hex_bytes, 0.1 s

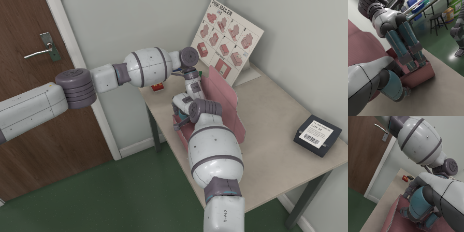R -29 778 732, -10 96 27, -36 -29 89, 28, tips 21 34 153, 30 85 156, 6 80 154. L 33 835 787, 2 100 -1, -38 2 92, 6, tips 21 -47 152, 30 -73 154, 7 -74 154. Base. Camera 864, -5 72 69, 100 7 0

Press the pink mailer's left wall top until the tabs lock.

800800800800800800C06800800800800800800800800800800800800800800800F2F800800800800800800800800800800800800
